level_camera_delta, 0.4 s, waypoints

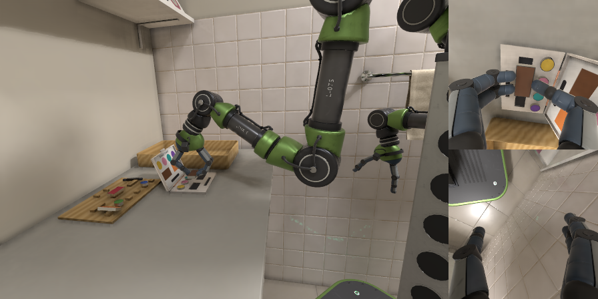R 568 392 889, -17 95 26, -52 -31 79, 126, tips 0 -75 146, 12 74 147, -12 74 147. L -113 284 741, 3 100 0, -99 3 15, 23, tips 0 21 129, 12 -19 130, -12 -20 131. Base. Camera 1130, -1 26 96, 100 5 0

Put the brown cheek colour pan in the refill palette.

R500500500i500500500m500500500 L500530500500500500497t500500501i500501500m500501500 B500500499
